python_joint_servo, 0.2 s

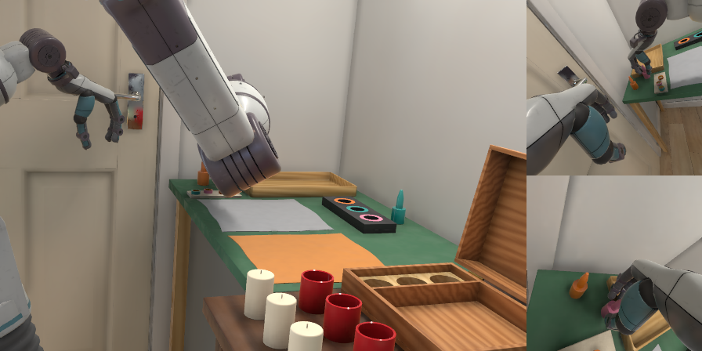R joints 47 7 -51 83 14 -67 28, 721 151 846, 4 0 -100, 92 40 4, 32, tips 22 30 153, 34 79 154, 8 86 152. L joints -13 25 10 141 16 -74 18, 426 327 929, 14 2 -99, -99 -8 -14, 58, tips 22 -19 153, 30 -97 155, 6 -97 155. Torso joints 557. Base. Camera -432 -942 1198, 74 64 -22, 66 -74 8
right.servo_j([0.816, 0.116, -0.892, 1.445, 0.244, -1.176, 0.496])
right.gripper.move(0.032)
right.move_thumb(0.022, 0.030, 0.153)
right.move_index(0.034, 0.079, 0.154)
right.move_middle(0.008, 0.086, 0.152)
left.servo_j([-0.225, 0.442, 0.180, 2.457, 0.285, -1.296, 0.316])
left.gripper.move(0.058)
left.move_thumb(0.022, -0.019, 0.153)
left.move_index(0.030, -0.097, 0.155)
left.move_middle(0.006, -0.097, 0.155)
torso.move(0.557)
base.move(0.000, 0.000, 0.000)

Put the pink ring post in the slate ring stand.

right.servo_j([0.821, 0.114, -0.887, 1.443, 0.267, -1.200, 0.490])
right.gripper.move(0.002)
right.move_thumb(0.024, 0.057, 0.145)
right.move_index(0.032, 0.066, 0.150)
right.move_middle(0.008, 0.077, 0.150)
left.servo_j([-0.218, 0.444, 0.182, 2.460, 0.288, -1.299, 0.317])
left.move_index(0.030, -0.097, 0.154)
left.move_middle(0.006, -0.097, 0.154)
torso.move(0.555)
